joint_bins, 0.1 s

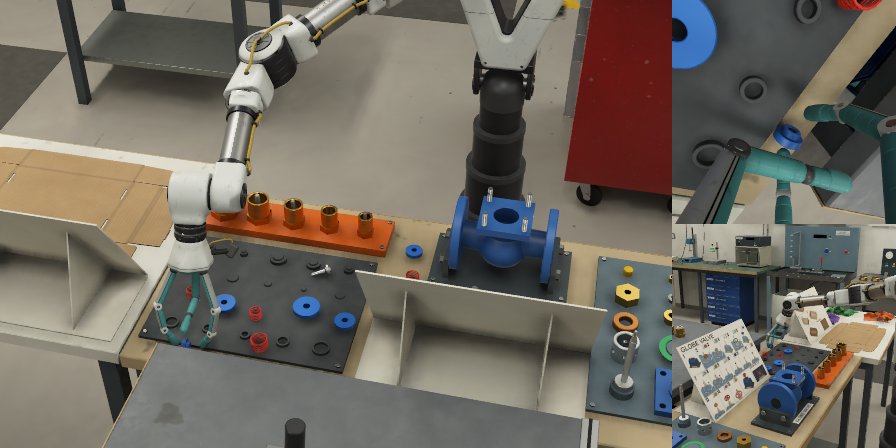R joints 63 46 -69 56 73 -57 3, 757 -499 17, 37 4 -93, 92 9 38, 61, tips 0 54 154, 25 14 199, -25 14 200. Torso joints 386. Base. Camera 2001 115 1445, -74 -19 -65, -24 97 -2

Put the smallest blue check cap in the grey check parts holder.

129 128 125 129 128 129 130 89 128 128 128 128 128 128 128 128 128 128 128 128 128
